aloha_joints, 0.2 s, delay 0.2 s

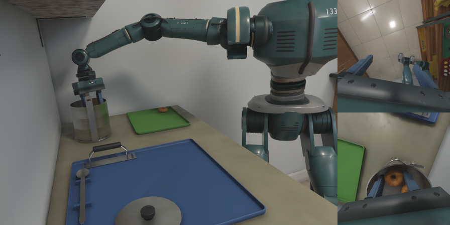R joints 37 104 -79 47 138 -76 -124, 161 -759 119, 11 17 -98, 85 -52 0, 50. L joints 97 78 -83 113 -83 102 -144, 380 373 241, 0 0 -100, 0 -100 0, 110. Torso joints 396. Base. Camera 1015 -265 388, -93 -21 -30, -20 98 -7
[1.701, 1.367, -1.456, 1.977, -1.448, 1.783, -2.516, 1.00, 0.650, 1.810, -1.387, 0.829, 2.417, -1.318, -2.162, 0.45, 0.396, 0.000, 0.000, 0.000]

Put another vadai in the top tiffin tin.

[1.701, 1.367, -1.456, 1.977, -1.448, 1.783, -2.516, 1.00, 0.650, 1.811, -1.387, 0.830, 2.416, -1.317, -2.161, 0.53, 0.396, 0.000, 0.000, 0.000]
